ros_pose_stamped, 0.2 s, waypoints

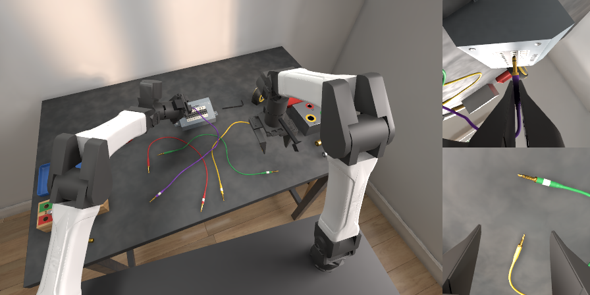R 396 -304 81, 1 -6 -100, -3 100 -6, 75. L 636 -56 78, 37 -81 -44, 86 12 50, 6. Camera 24 -19 696, 56 -15 -82, -26 -97 0
right_pose: {position: {x: 0.3964, y: -0.3037, z: 0.0810}, orientation: {x: -0.015, y: 0.999, z: -0.029, w: 0.007}}
right_gripper: {position: 0.0750}
left_pose: {position: {x: 0.6358, y: -0.0559, z: 0.0778}, orientation: {x: 0.646, y: 0.552, z: -0.145, w: 0.507}}
left_gripper: {position: 0.0063}

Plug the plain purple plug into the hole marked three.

left_pose: {position: {x: 0.6357, y: -0.0559, z: 0.0778}, orientation: {x: 0.646, y: 0.552, z: -0.144, w: 0.508}}
left_gripper: {position: 0.0000}
